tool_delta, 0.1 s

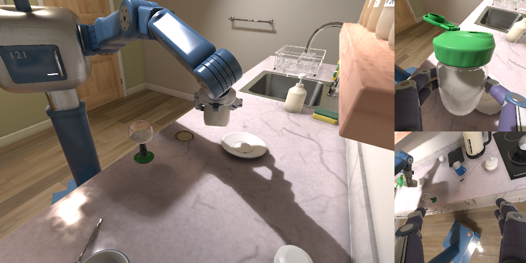R -545 35 258, 65 75 -10, -51 34 -79, 126, tips 0 -75 146, 12 74 147, -12 74 147. L 70 262 571, 11 63 77, 99 -2 -13, 73, tips 0 47 145, 12 -43 147, -12 -42 147. Camera 425, 2 53 85, 100 -4 0

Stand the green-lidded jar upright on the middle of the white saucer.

R500500499500500500500 L504514508490516505486t500468494i500526496m500525496
